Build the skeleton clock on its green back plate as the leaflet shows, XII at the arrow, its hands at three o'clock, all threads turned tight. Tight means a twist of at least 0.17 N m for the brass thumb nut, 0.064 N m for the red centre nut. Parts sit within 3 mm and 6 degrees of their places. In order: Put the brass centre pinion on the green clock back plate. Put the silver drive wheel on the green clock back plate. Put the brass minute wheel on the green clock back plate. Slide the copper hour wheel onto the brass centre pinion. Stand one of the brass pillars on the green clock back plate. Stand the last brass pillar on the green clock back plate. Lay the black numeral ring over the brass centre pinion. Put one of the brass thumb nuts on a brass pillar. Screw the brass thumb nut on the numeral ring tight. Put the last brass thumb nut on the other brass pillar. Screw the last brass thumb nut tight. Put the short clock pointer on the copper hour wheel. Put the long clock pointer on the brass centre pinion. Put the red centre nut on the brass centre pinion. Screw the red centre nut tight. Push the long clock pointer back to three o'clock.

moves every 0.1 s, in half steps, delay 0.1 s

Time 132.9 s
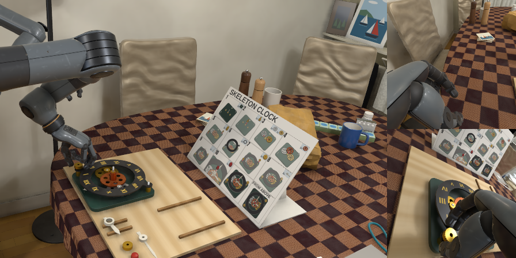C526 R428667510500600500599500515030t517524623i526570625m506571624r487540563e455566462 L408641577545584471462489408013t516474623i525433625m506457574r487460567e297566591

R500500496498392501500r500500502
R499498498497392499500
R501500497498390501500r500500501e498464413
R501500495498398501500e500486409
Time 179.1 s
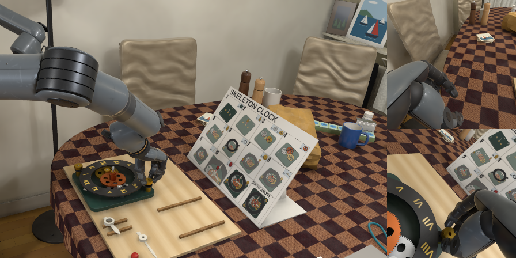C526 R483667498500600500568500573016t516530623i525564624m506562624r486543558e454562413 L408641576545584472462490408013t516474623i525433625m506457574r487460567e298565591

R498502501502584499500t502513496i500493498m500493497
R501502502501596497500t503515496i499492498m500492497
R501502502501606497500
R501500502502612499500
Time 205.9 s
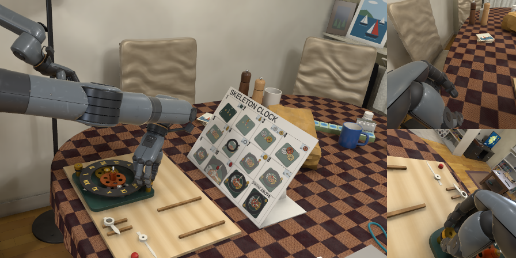C526 R484668498500600500457500410016t517530623i525562626m506562625r487542557e459590450 L408641576545585472461490408013t516474623i525433625m506457574r487460567e297565591

R501498502500498500500
hold
hold
R501498502502496499500t502508498i499494498m500496498
R501498502500488500500t500501500i500499500m500499500
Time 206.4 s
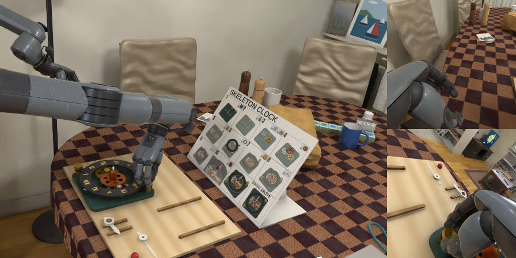C526 R484668498500600500457500410016t517530623i525562626m506562625r487542557e459590450 L408641576545585472461490408013t516474623i525433625m506457574r487460567e297565591

R501498502500450500500t500499500i500501500m500501500
R501500502500410500500t500498500i500501500m500502500
R500500500498392501500t500498500i500501500m500502500e507452480
R498500501497388502500t500497500i500502500m500502500
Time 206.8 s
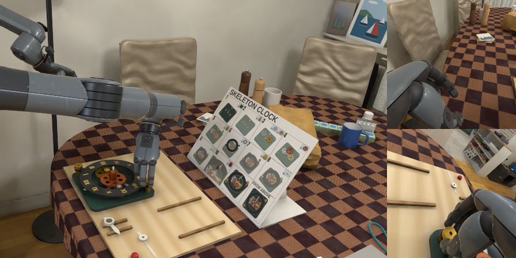C526 R484668498500600500501500400020t517529623i525565626m506565625r487542557e460587449 L408641576545584472462490408013t516474623i525433625m506457574r487460567e297565591

R498500501497390502500t500494500i501508499m500506500r500499503
R497500499498390501500t500496500i501506499m500506499r500499505
R499498498498390501500m500504500r500499505
R496498498498390501500i500500499m500501500r500499506
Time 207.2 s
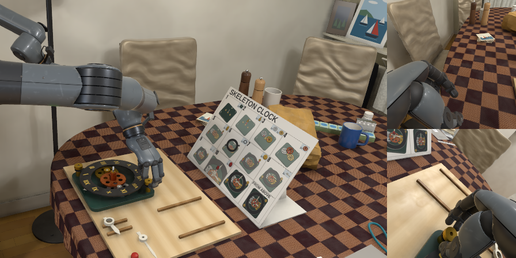C526 R484668499500600500575500434031t517524623i526571625m506571624r487541561e461577441 L408641577545584471462490408013t516474623i525433625m506457574r487460567e297565591

R497500499498392501500i500499500
R499500498498392501500r500500503
R499500498499392503500r500500502
R498500497499394503500
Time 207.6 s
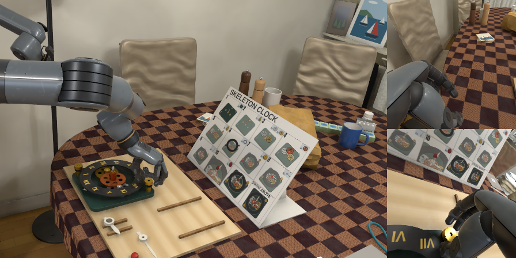C526 R483668499500600500599500510031t517524623i526571625m506571625r487540566e459569424 L408641576545584471461490408013t516474623i525433625m506457574r487460567e298565591

R500500496498410501500
R502500496501428502500e486478471
R503500498499434503500
R504498500501454502500
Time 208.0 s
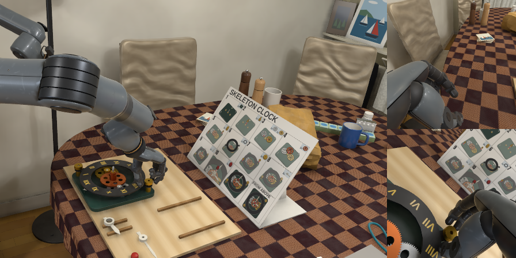C526 R483668498500600499573501569031t517524623i526570625m506571625r487540567e454565413 L408641576545584472461490408013t516474623i525433625m506457574r487460567e298565591

R504498500503480501500
hold
R502500499
Ri500498500m500499500
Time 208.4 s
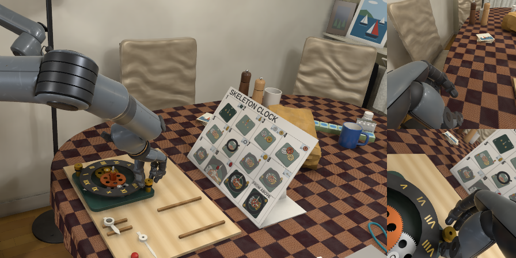C526 R483667498500600500561500579031t517524623i526570625m506571625r487540567e454563412 L408641576545584472461490408013t516474623i525433625m506457574r487460567e298565591

Rt500504500i499494500m500495500
R503500501500502500500i499494500m500495500
Rt500504500i499493500m500495500
R500500500500502500500t500504500i499493500m500495500
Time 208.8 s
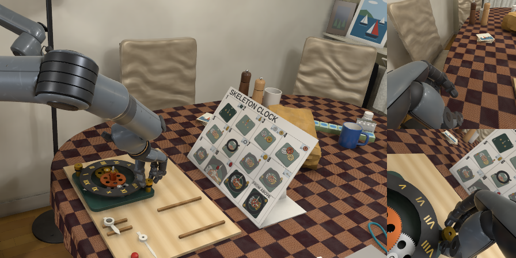C526 R484667498500600500562500578023t517527623i525565625m506566625r487540567e454563412 L408641576545584472461490408013t516474623i525433625m506457574r487460567e298565591

R499500498500504500500i500498499m500495500
R499500498500506500500t500499500i500499499m500495500
R497502499500526500500t500503499i499494498m500498499
R497502499500558500500t501508498i499490498m500497498r500500498
